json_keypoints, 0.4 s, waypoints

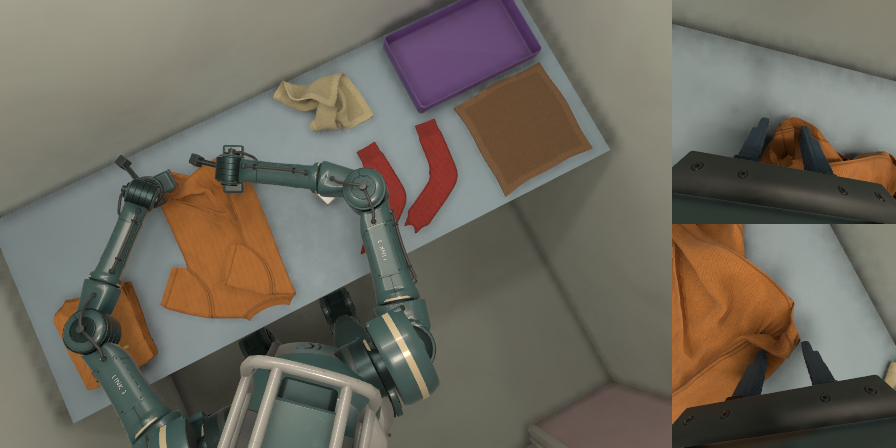R 593 -69 832, 28 1 -96, 86 -45 24, 48. L 654 127 816, 37 0 -93, 0 -100 -1, 42. Base. Camera 207 -154 2061, 12 -6 -99, -45 -89 0
{"right": {"points": [560.4, -70.5, 947.2, 564.3, -53.9, 823.7, 622.5, -84.4, 840.0]}, "left": {"points": [609.8, 126.9, 927.6, 654.3, 96.4, 816.0, 654.4, 158.6, 816.4]}, "base": [0.0, 0.0, 0.000]}

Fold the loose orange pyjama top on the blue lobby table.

{"right": {"points": [560.4, -70.4, 947.2, 566.3, -54.8, 824.3, 620.3, -83.1, 839.4]}, "left": {"points": [608.8, 127.4, 924.6, 653.4, 99.3, 813.0, 653.5, 156.5, 813.3]}, "base": [0.0, -0.3, 0.000]}
